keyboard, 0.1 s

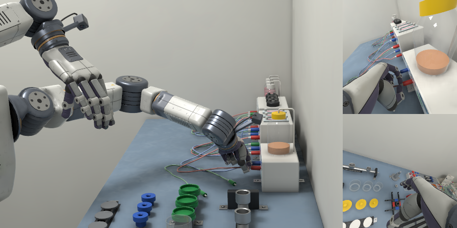R -176 269 1055, 0 100 0, 78 0 -63, 96, tips 15 -12 123, 21 106 124, 4 106 125, -13 107 122, -28 104 102. L 194 582 1558, 37 93 5, -3 6 -100, 0, tips 16 -36 105, 22 -50 108, 7 -46 63, -10 -43 56, -22 -42 51. Base. Camera 614, -1 25 97, 100 5 0

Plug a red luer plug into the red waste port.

-
